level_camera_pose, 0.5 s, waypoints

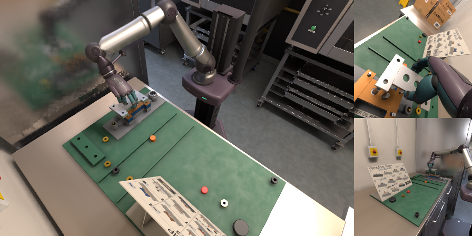R -201 637 574, 4 100 -4, 76 -5 -65, 51, tips 15 14 124, 24 81 125, 7 81 125, -10 41 57, -21 41 52. Base. Camera 817, 2 79 61, 100 -2 0
R450659393504600496576495435051t500500500i500500500m500500500r500500500l500500500 B500500500

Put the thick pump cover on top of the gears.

R449662408500600500576500435037t504545484i498475495m499477493r500501499l500501499
